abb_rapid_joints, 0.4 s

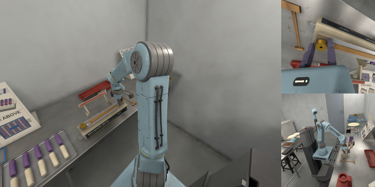R joints 54 17 39 116 -30 61 -59, 438 -150 79, 0 -1 -100, -57 82 0, 36. Torso joints 400. Base. Camera -2 121 550, 53 -58 -62, -74 -68 0
MoveAbsJ [53.6,16.5,38.7,115.9,-29.9,60.8,-58.5], vmax, fine, tool0;
g_MoveTo 35.7;
Set_torso [400.4];
Set_base [0.0,0.0,0.0];

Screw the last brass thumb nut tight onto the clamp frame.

MoveAbsJ [63.0,18.4,48.2,116.3,-34.2,61.7,-104.7], vmax, fine, tool0;
Set_base [0.0,-0.1,0.0];
